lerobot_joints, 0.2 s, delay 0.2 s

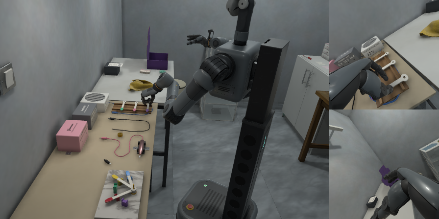R joints -8 16 40 138 -144 58 -109, 506 -375 385, 88 40 -26, 43 -90 10, 96, tips 17 -13 122, 29 106 123, 6 107 125, -18 107 121. L joints 28 17 -55 94 -4 -89 94, 562 18 44, 7 -12 -99, -86 -51 0, 3, tips 25 -30 124, 25 -63 124, 6 -36 73, -12 -33 68. Torso joints 671. Camera -317 1296 818, 45 -76 -46, -85 -53 5
{"right_j1.pos": -7.9, "right_j2.pos": 16.4, "right_j3.pos": 40.1, "right_j4.pos": 137.7, "right_j5.pos": -143.5, "right_j6.pos": 58.0, "right_j7.pos": -109.4, "right_grip.pos": 100, "right_thumb_x.pos": 16.8, "right_thumb_y.pos": -12.7, "right_thumb_z.pos": 121.9, "right_index_x.pos": 29.1, "right_index_y.pos": 106.0, "right_index_z.pos": 123.5, "right_middle_x.pos": 5.6, "right_middle_y.pos": 107.0, "right_middle_z.pos": 124.6, "right_ring_x.pos": -18.0, "right_ring_y.pos": 106.8, "right_ring_z.pos": 121.1, "left_j1.pos": 28.4, "left_j2.pos": 17.0, "left_j3.pos": -54.9, "left_j4.pos": 94.0, "left_j5.pos": -4.5, "left_j6.pos": -88.7, "left_j7.pos": 94.1, "left_grip.pos": 3, "left_thumb_x.pos": 25.0, "left_thumb_y.pos": -29.8, "left_thumb_z.pos": 124.1, "left_index_x.pos": 24.9, "left_index_y.pos": -62.7, "left_index_z.pos": 124.4, "left_middle_x.pos": 5.6, "left_middle_y.pos": -36.3, "left_middle_z.pos": 73.2, "left_ring_x.pos": -12.5, "left_ring_y.pos": -33.3, "left_ring_z.pos": 68.0, "t1.pos": 671.3}

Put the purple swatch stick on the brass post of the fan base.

{"right_j1.pos": -7.9, "right_j2.pos": 16.4, "right_j3.pos": 40.1, "right_j4.pos": 137.7, "right_j5.pos": -143.6, "right_j6.pos": 58.0, "right_j7.pos": -109.4, "right_grip.pos": 100, "right_thumb_x.pos": 16.8, "right_thumb_y.pos": -12.7, "right_thumb_z.pos": 121.9, "right_index_x.pos": 29.1, "right_index_y.pos": 105.9, "right_index_z.pos": 123.5, "right_middle_x.pos": 5.6, "right_middle_y.pos": 107.0, "right_middle_z.pos": 124.6, "right_ring_x.pos": -18.0, "right_ring_y.pos": 106.8, "right_ring_z.pos": 121.1, "left_j1.pos": 28.1, "left_j2.pos": 16.5, "left_j3.pos": -55.9, "left_j4.pos": 92.0, "left_j5.pos": -5.6, "left_j6.pos": -87.4, "left_j7.pos": 95.0, "left_grip.pos": 3, "left_thumb_x.pos": 25.0, "left_thumb_y.pos": -30.2, "left_thumb_z.pos": 123.8, "left_index_x.pos": 25.0, "left_index_y.pos": -62.7, "left_index_z.pos": 124.4, "left_middle_x.pos": 5.6, "left_middle_y.pos": -35.8, "left_middle_z.pos": 73.7, "left_ring_x.pos": -13.0, "left_ring_y.pos": -33.4, "left_ring_z.pos": 68.7, "t1.pos": 671.3}
